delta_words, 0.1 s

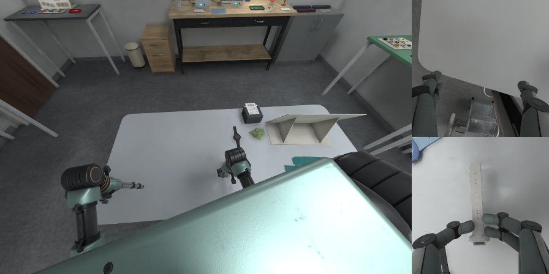R 122 760 239, 0 100 0, -99 0 -13, 12, tips 0 -18 130, 12 10 131, -12 13 130. L -362 641 119, 0 100 0, 94 0 34, 126, tips 0 75 145, 12 -74 147, -12 -74 147. Base. Head -20 57. Camera 824, 0 84 54, 100 0 0

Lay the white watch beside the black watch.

R up 45 tipaway 0 close 12t500509496i500494497m500492496 L right 0 B500500500
